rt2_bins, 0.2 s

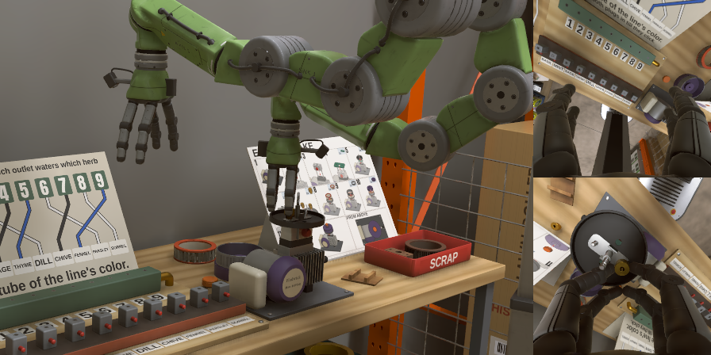R 469 -202 193, 0 0 -100, -35 94 -1, 18, tips 18 -17 146, 18 17 147, -18 7 143, -18 -7 143. L 628 51 329, 0 0 -100, 14 -99 0, 126, tips 18 74 147, 18 -74 147, -18 -74 147, -18 74 147. Base. Camera -260 1416 635, 42 -88 -21, -90 -44 5

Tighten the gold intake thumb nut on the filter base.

0 126 130 128 128 128 171 214 128 126 128 128 129 128 128 130 128 128 126 128 128 128 128 128 128 128 0 128 128 128 128 128 128 128 128 128 128 128 128 128 128 128
